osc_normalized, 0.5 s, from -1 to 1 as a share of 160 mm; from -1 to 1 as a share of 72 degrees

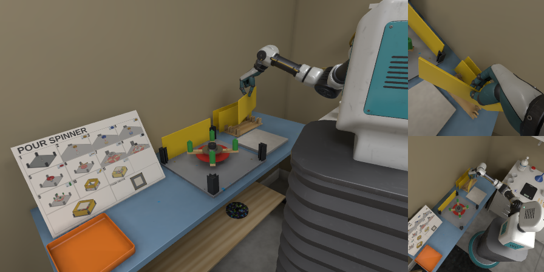R 495 -548 225, -4 -1 -100, 100 3 -4, 0, tips 15 38 124, 24 53 125, 6 54 125, -10 42 56, -22 41 51. Base. Camera 54 576 573, 49 -76 -44, -85 -52 -5

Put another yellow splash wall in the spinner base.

[-0.054, 0.353, 0.004, -0.008, -0.001, 0.278, 1.00, 0.010, 0.006, 0.000, 0.000, 0.000, 0.000, 0.000, 0.000, 0.000, 0.000, 0.000, 0.000, -0.003, 0.006, 0.001, 0.000, 0.000, 0.000]
